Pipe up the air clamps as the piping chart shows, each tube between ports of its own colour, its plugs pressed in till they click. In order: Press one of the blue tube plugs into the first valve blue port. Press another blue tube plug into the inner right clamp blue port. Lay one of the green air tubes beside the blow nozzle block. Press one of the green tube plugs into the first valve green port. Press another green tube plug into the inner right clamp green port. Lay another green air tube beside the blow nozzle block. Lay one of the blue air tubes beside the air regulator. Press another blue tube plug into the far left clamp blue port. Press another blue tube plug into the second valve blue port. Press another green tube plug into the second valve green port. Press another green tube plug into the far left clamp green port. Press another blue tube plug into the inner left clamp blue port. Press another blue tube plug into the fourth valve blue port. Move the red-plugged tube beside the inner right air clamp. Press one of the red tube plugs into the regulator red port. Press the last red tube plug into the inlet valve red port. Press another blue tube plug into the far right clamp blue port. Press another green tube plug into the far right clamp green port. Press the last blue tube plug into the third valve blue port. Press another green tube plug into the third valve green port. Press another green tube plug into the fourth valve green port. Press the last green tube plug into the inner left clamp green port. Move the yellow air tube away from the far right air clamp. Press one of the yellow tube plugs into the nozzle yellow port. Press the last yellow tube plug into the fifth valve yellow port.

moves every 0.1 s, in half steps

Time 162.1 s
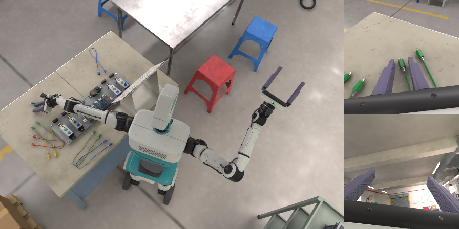C564 R675783446547438562587523458128e612850341 L297996485421561500500501600032e389902447

L498512500
L500508498
hold
hold
hold
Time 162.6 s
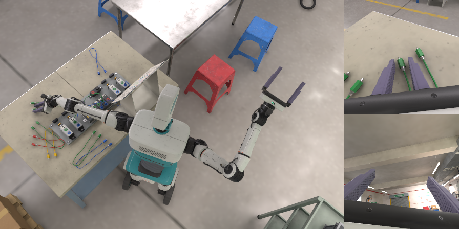C564 R675783446547438562587524458128e612850341 L297997485421561500500500600032e389903448

L500504500500500498467
hold
hold
hold
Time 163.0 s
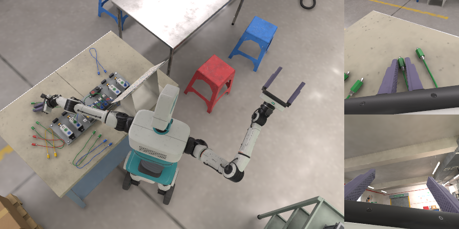C564 R675783446547438562587524458128e612850341 L297997485421562500500500600015e389903448

hold
hold
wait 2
L500488500500498500500
L502458500502496498500
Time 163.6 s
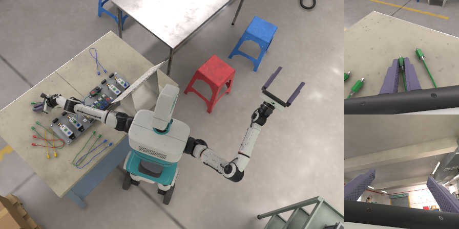C564 R675783446547438562587523458128e612850341 L297995485421562499499500600014e389902447

L510428499507490489500
L524410501513480478500e489456429
L541402503515478472500
L551398504512484470500
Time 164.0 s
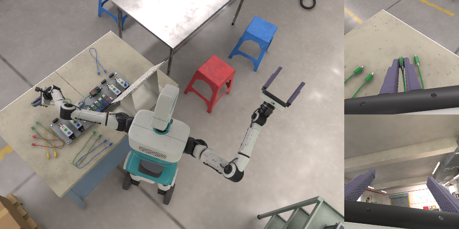C564 R675783446547438562587524458128e611850341 L304975485433574496486492599014e387893434

L559396505509490473500
L567398506509492475500
L577404507509494475500
L588414507509496473500
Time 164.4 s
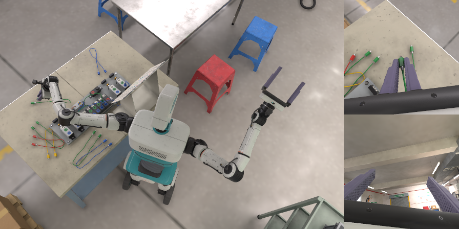C564 R675783446547438562587524457128e611850341 L319954486448586499479489597014e387886422

L600430510508498471500e504490469
L612446510507500471500e503496473
L620462511507500471500
L626478511505502471500
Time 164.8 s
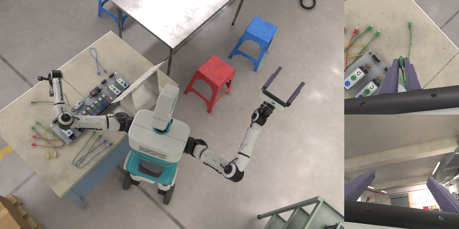C564 R675783446547438562587524458128e611850341 L344943489467594504477488596014e388884415

L628490510505502471500
L630500512504502469500
L630508512502504468500
L628514512502504466500
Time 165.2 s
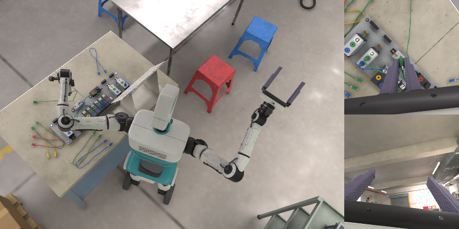C564 R675783446547438562587524458128e611850341 L372943491488599507477490597014e389885412

L624524511502504464500
L620534509501502460500
L612544510503502457500
L602554510504500453500e496532499
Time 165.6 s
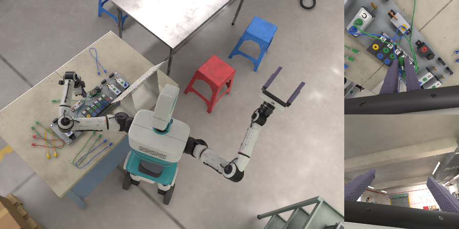C564 R675783446547438562587524458128e612850341 L397951493518598509477495597014e388889412

L592562509504498451500
L577566507506494449500
L555568505508490453500
L529566503509488459500
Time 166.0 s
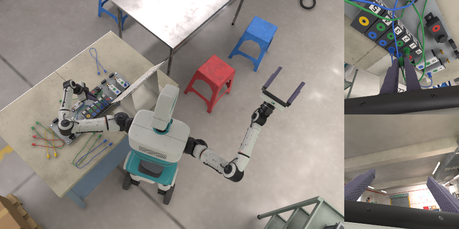C564 R675783446547438562587523458128e611850341 L411965495551585516471500596014e387896411

L510560501509488473500
L502552500504494487500
L500536500
L498516500
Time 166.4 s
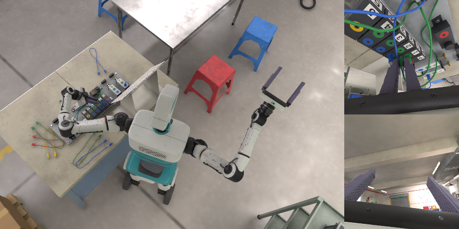C564 R675783446547438562587524458128e612850341 L412975495558579520467500595014e387900410

hold
hold
hold
L502512500504500503500
L502524500509500505500
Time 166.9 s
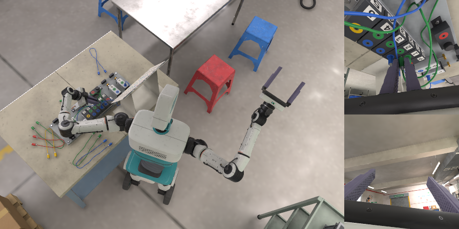C564 R675783446547438562587524458128e611850341 L412976495557579521467498595014e387900410

L500524500508500503500
L498518500
L498514500500500502500
L498516500
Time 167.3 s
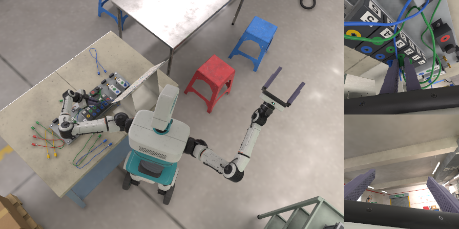C564 R675783446547438562587524458128e611850341 L412979495556579524468495594014e387901409

L498516500
hold
hold
hold
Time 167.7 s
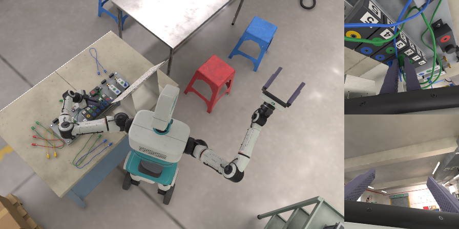C564 R675783446547438562587524458128e611850341 L412980495556579524468494594014e387901409

hold
L498518500497500504500
L496524500497500506500
L496530500
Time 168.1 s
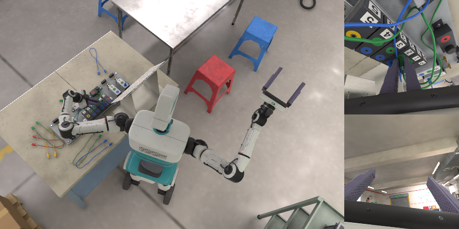C564 R675783445547438562587524458128e611850341 L412980495556579524468494595014e387901409

L494534501497498506500
L494538499495498509500
L494544499
hold
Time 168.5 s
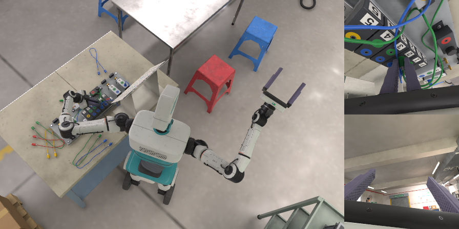C564 R676783445547438562587524458128e612850341 L412981495555580524467494594014e387901410

hold
L494536499495500509500
L494534499
L496524500497500504500
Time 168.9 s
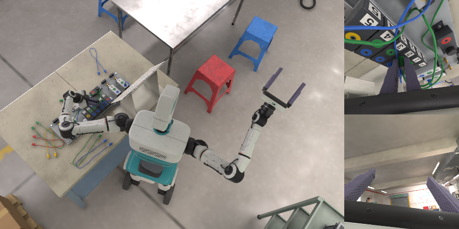C564 R676783445547438562587524458128e612850341 L412981495556580524467494594014e387901410

L498512500498500502500
L500504500500500500500
L500500502
L500498502500500500500
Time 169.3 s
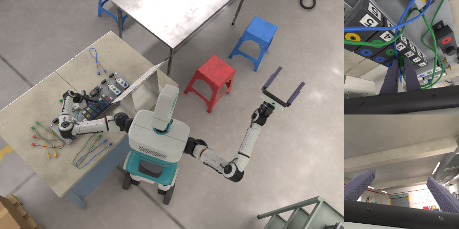C564 R675783446547438562587524458128e611850341 L412981495556579524468494594014e387902409

hold
hold
L500498502500500500510
L500498502500500500508
hold
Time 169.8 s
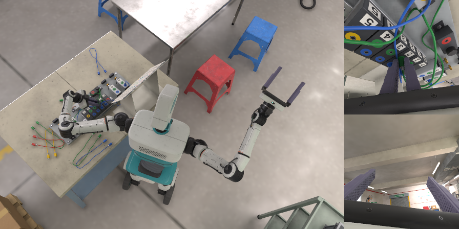C564 R675782446547438562587523458128e611850341 L412981495556580523468495595014e387901410

hold
hold
hold
hold
hold
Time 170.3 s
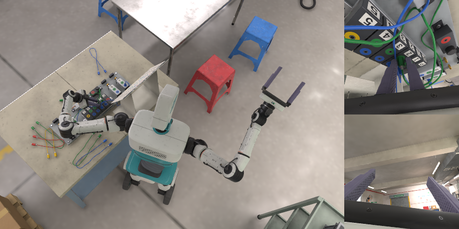C564 R675783446547438562587524458128e611850341 L412981495556579524468495594022e387901410

L489486495
L472460487
L457434481
L447416476
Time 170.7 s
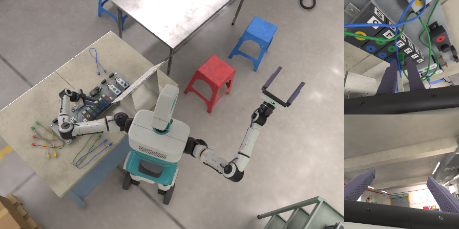C564 R675783446547438562587524458128e611850341 L406973493556579524468495594022e388900406

L441408475498500502500
L440406473495502507500
L443412475490506517500
L445424481484510530500
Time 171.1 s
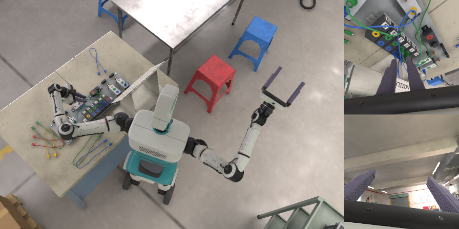C564 R675783446547438562587524458128e611850341 L393952487551584520469496595022e389894404

L452444488479512541500
L457466497475512545500
L465488506476510549500
L471506514480510551500
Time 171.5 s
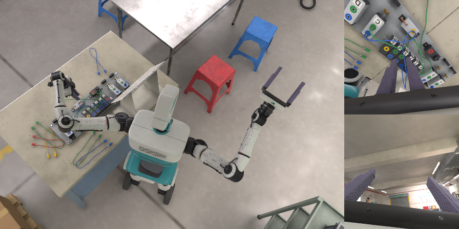C564 R675783446547438562587524458128e611850341 L384944486521598501477504597022e389885412

L472518520482512551500
L469524526484514550500
L462526535488514550500
L455528542492516551500
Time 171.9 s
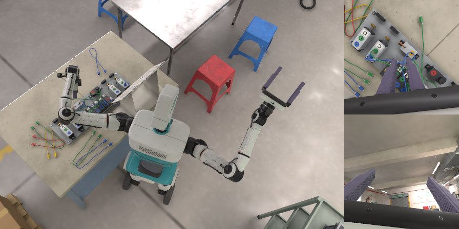C564 R675783446547438562587524458128e611850341 L377948491482598489485508598022e388882423

L449532547496518553500e496516551
L446536551498520551500e498518549
L446542551502522548500e501512544
L451552544506526548500e502510534
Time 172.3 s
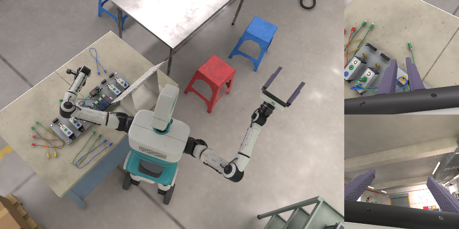C564 R675783446547438562587524458128e611850341 L365957502446584492497507600022e388885435

L458560537509526543500e501512528
L467566528513526539500e501516524
L476566521514514531500
L481556510512490519500
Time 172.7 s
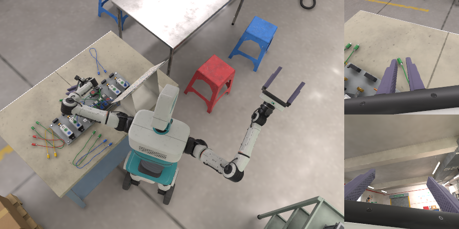C564 R675783446547438562587523458128e612850341 L358970508424564509511500599022e388889441

L484544504507468505500
L490530499499454494500
L496526497495460491500
L496532497495478495500
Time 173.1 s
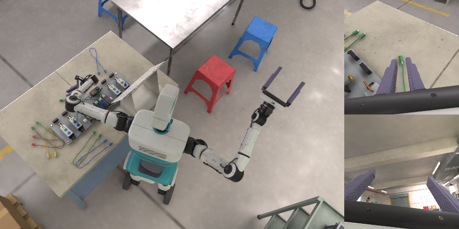C564 R675783446547438563587523458128e612850341 L355978509425565488484499599022e390901451

L494528497
L496514499
hold
hold
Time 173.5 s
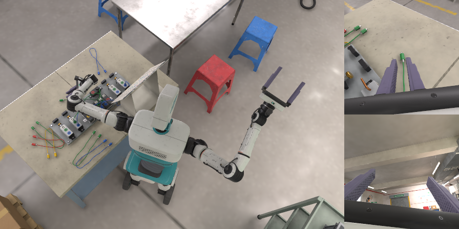C564 R675783446547438562587524458128e612850341 L355982508426565485481500598022e391903453

L500500500
L490512497500500498508
L469530494500498498500
L457542493500498500500
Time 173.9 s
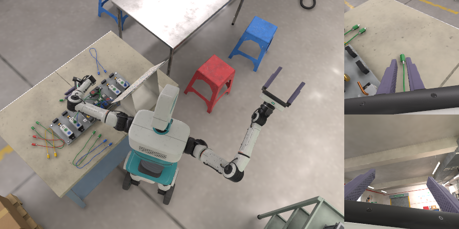C564 R675783446547438562587524458128e612850341 L350986508426566484480500598023e391904453

L457544493
L463540492500498500500
L467532494
L475528495
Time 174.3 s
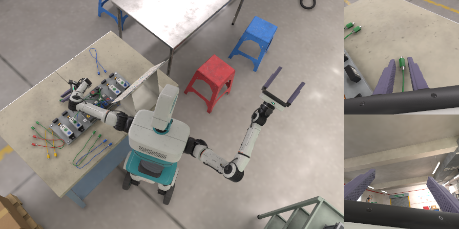C564 R675783446547438562587523458128e612850341 L342994506426565483478501598030e392907455

L486522498
L496516500
L500510500
L500506500
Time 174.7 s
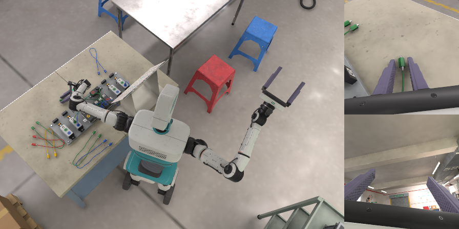C564 R675783446547438562587524458128e612850341 L341997506426565484479500598030e392909456

hold
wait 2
L500504500500500500470
hold
hold
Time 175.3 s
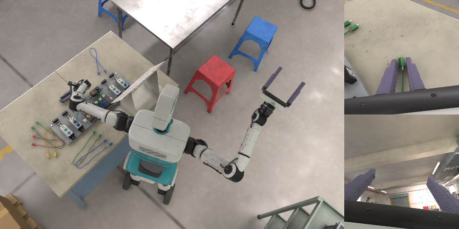C564 R675783446547438562587524458128e612850341 L341997506426565484479500598014e392909456

hold
hold
hold
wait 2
L500488500502500498500
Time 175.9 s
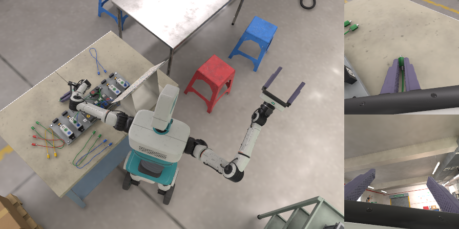C564 R675783446547438562587524458128e611850341 L341997506426565484479500598012e392909456

L500458500501500496500
L506430503506500487500
L521418507515502474500
L536410512518504468500
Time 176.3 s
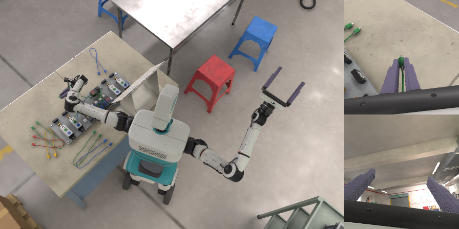C564 R675783446547438562587524458128e611850341 L344982507435576490480495598012e389898449

L546400514516506470500
L557396521515508476500e493456444
L563396522513508478500e496470452
L570404526512510480500e500478466
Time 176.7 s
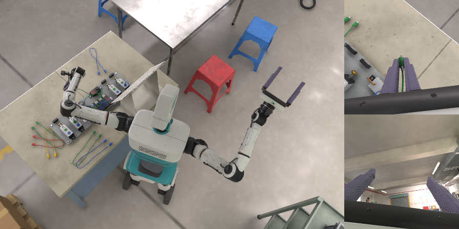C564 R675783446547438562587524458128e612850341 L357960512450586503484487598012e388886437

L580414528512512480500e499490478
L593426533512512480500
L601442538512512480500
L610462539512512480500
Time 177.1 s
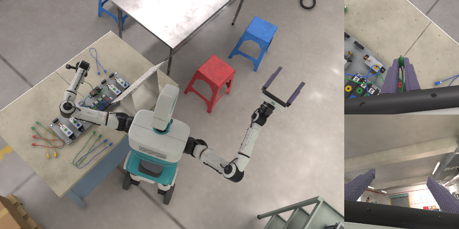C564 R675783446547438562587524458128e612850341 L378945519463592516491480598012e388886434

L614474540512512480500
L618486542510512481500
L618496544507510479500
L618506542507510477500
